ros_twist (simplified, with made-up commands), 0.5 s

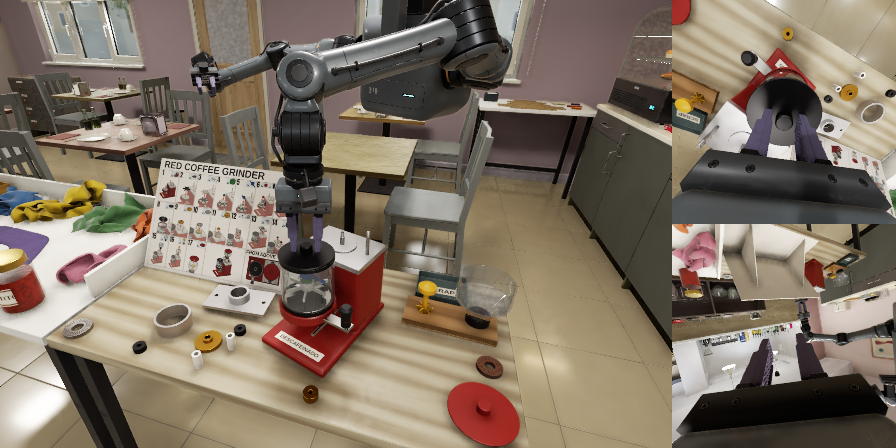R 392 -584 1172, 39 86 -34, -91 41 1, 34. L 619 241 997, 0 0 -100, 71 -71 0, 34. Base. Camera 975 696 1344, -61 -64 -47, -73 69 1

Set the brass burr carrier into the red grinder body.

right_twist: {linear: {x: 0.000, y: 0.000, z: 0.000}, angular: {x: 0.00, y: 0.00, z: 0.00}}
right_gripper: {position: 0.034}
left_twist: {linear: {x: 0.000, y: 0.001, z: 0.061}, angular: {x: 0.00, y: 0.00, z: 0.00}}
left_gripper: {position: 0.034}
cmd_vel: {linear: {x: 0.000, y: 0.000}, angular: {z: 0.000}}
